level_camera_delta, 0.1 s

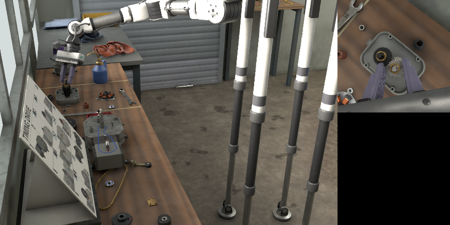R -438 608 1577, -18 88 -43, -92 -1 38, 29. Base. Camera 690, 0 43 90, 100 0 0

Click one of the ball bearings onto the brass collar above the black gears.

R500497501 B500500500
